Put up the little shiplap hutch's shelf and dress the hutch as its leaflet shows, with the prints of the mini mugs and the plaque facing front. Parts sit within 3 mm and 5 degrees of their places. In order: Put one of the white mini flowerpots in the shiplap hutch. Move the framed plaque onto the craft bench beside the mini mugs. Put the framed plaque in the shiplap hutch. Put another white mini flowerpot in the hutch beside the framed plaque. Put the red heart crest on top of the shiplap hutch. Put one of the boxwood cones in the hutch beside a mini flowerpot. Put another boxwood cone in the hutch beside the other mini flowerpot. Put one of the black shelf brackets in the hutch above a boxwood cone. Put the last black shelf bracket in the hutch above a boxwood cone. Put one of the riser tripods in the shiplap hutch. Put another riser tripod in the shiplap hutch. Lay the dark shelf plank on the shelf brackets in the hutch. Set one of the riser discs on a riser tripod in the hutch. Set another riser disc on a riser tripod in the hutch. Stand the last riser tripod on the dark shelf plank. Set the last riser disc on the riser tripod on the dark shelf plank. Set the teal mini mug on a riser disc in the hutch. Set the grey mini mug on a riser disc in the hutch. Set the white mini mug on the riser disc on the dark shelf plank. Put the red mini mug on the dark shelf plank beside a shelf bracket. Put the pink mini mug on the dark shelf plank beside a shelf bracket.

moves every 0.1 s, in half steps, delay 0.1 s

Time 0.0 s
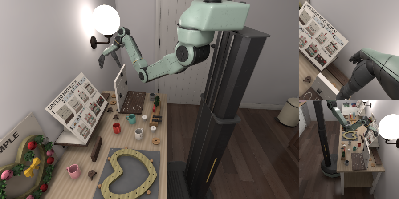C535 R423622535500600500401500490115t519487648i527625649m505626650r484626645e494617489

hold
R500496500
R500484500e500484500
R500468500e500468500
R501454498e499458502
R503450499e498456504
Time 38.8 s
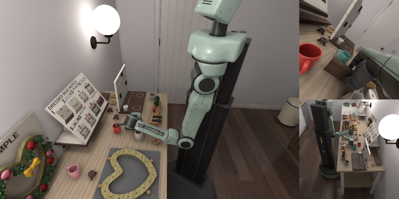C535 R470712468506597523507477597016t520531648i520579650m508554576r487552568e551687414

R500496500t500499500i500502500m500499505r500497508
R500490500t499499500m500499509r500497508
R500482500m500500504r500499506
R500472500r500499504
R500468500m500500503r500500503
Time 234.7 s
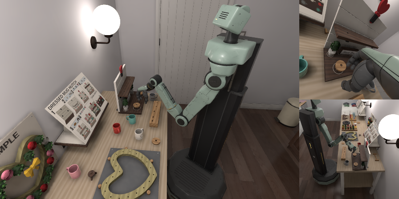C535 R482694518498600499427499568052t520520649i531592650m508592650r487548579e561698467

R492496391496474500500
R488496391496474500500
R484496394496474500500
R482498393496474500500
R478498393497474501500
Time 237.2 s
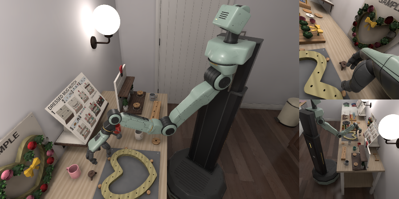C535 R425700385507599492413502450054t520520649i531592650m508593650r487548580e521674429

R447534456
R463534470
R479532484
R492522494
hold
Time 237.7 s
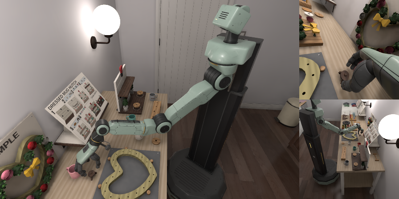C535 R415709376507599491414501448054t520520649i531592650m508593650r487548580e516667426

R500502500
hold
hold
R500506500
R500514500
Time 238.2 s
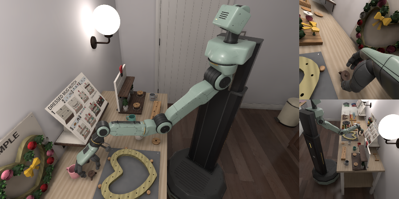C535 R415710376506599491414500449054t520520649i531592650m508593650r487548580e516667426

R500520500
R498522499
R500520500t500504500i500496500m500496500
R500514500t500505500i500495500m500495500
R500510500t500505500m500495500
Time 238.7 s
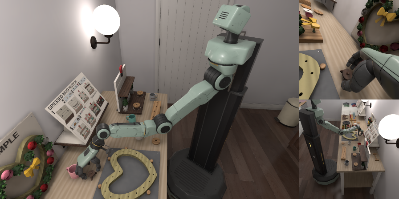C535 R414715376506599491414500448051t520521649i531590650m508591650r487548580e516668426

Rt500504500i500495500m500495500
Rt500504500i500495500m500495500
Rt500504500m500495500
Rt500504500i500495500m500495500
Rt500504500i500495500m500495500
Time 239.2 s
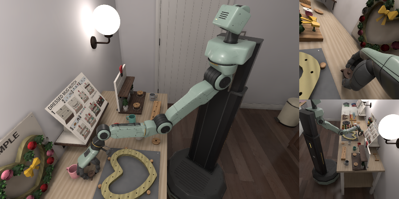C535 R414716376506599491414500449038t520527649i531584650m508584650r487548580e516668426

Rt499500500m500495500
Rt500503500i500499500m500499500
Rt500508498i499498499m500498498r500500497
Rt501514497i499497499m500496498r500500496
Rt501514497i499495499
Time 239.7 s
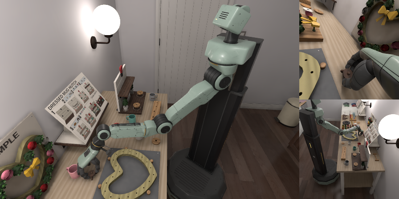C535 R414716376506599491414500449034t520528649i531581650m508581650r487548579e516668426

R500492500i499493498m499493498r500500496
R500478500
R500466500r500500497
R500462500r500501497
R500468500
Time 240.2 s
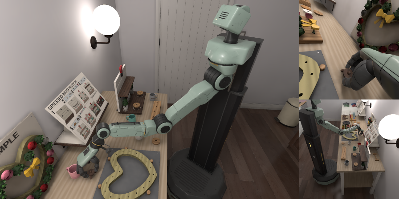C535 R414711376505599491414500449032t520530648i530581650m508581650r487548573e516667426

R500482500r500501497
hold
Rr500501497
hold
hold
R500498500t500512497r500502499
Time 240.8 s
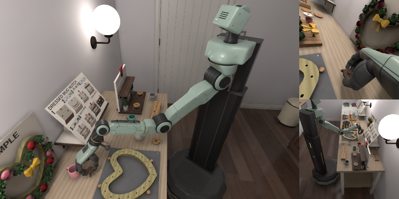C535 R414707376506599491414500449032t520530649i530581650m508581650r487550568e515667426

R500492500e500494500
R500484500e500484500
R500474500e500472500
R502464501e500464500
R502454501e500458500
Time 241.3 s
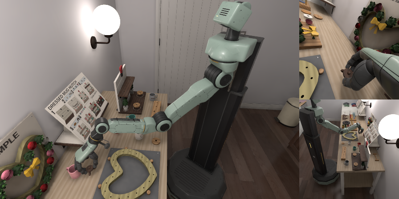C535 R414701376505599491414500449032t520529648i530580649m508581650r487552568e515661426

R500448500e498454499
R500450500e498456499
R500458500e498458499
R500458500e500458500
R500456500e500458500
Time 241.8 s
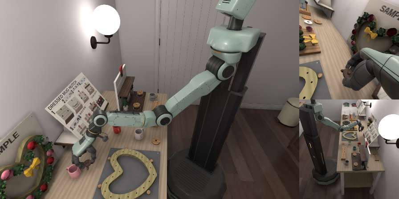C535 R414689376506599491414500449032t520529648i530580649m508581650r487552568e515651426

R500460500e500460500
R500460500e500460500
R500462500e500460500
R500460500e500460500
R502460501e500460500
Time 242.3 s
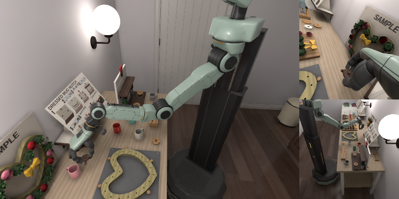C535 R414677376506599491414500449032t520529648i530580649m508581650r487552568e515638426

R500458500e500458500
R500460500e500458500
R500460500e500458500
R500460500e500458500
R500458500e500458500
